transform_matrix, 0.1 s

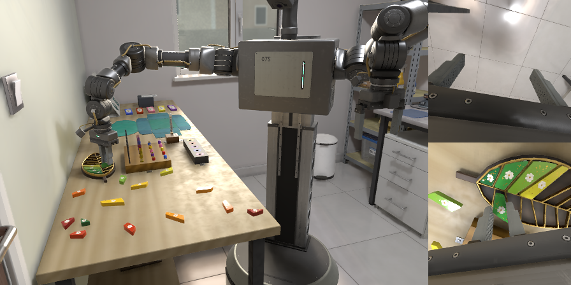R 481 -588 54, 0 0 -100, -14 -99 0, 23. L 384 330 237, 0 0 -100, -66 75 0, 110. Base. Camera 1340 286 515, -85 -41 -33, -42 91 -3
right matrix: 0.990 -0.138 0.002 0.481 -0.138 -0.990 -0.001 -0.588 0.003 0.001 -1.000 0.054; gripper: 0.023
left matrix: -0.753 -0.657 0.001 0.384 -0.657 0.753 -0.002 0.330 0.001 -0.002 -1.000 0.237; gripper: 0.110
base: 0.000 0.000 0.000

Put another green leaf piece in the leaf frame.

right matrix: 0.990 -0.139 0.002 0.480 -0.139 -0.990 -0.001 -0.589 0.003 0.001 -1.000 0.049; gripper: 0.000
left matrix: -0.753 -0.657 0.001 0.384 -0.657 0.753 -0.002 0.330 0.000 -0.002 -1.000 0.237
